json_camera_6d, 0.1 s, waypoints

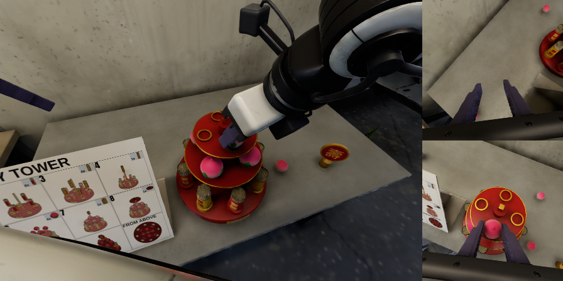R 49 -9 357, -24 29 93, 84 -42 35, 41. L -412 -94 410, 20 26 94, 89 35 -29, 50. Base. Head 12 50. Camera 544, 0 -64 -77
{"right": {"position": [0.049, -0.009, 0.357], "rotation": [-0.487, -0.862, 0.141, 0.839, -0.417, 0.349], "gripper": 0.041}, "left": {"position": [-0.412, -0.094, 0.410], "rotation": [0.403, -0.901, 0.162, 0.892, 0.348, -0.288], "gripper": 0.050}, "base": [0.000, 0.000, 0.000], "head": [0.209, 0.873]}

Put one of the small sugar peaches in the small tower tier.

{"right": {"position": [0.049, -0.003, 0.364], "rotation": [-0.484, -0.865, 0.133, 0.841, -0.418, 0.344], "gripper": 0.031}, "left": {"position": [-0.412, -0.094, 0.410], "rotation": [0.396, -0.904, 0.163, 0.895, 0.340, -0.288], "gripper": 0.050}, "base": [0.000, 0.000, 0.000], "head": [0.203, 0.872]}
